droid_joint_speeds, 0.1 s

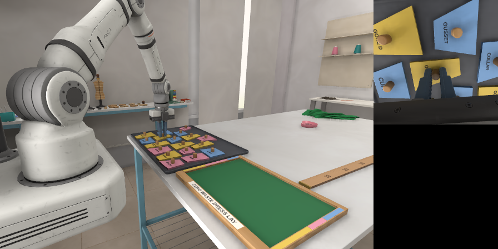R joints -38 43 103 1 33 133, 484 337 24, 0 1 -100, 100 -10 0, 13. Torso joints 488. Base. Camera 54 -505 318, 54 80 -25, 83 -56 0

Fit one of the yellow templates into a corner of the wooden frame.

[0.00, -0.05, 0.00, 0.00, 0.04, 0.00, 1.00, 0.000, 0.000, 0.000, 0.00]
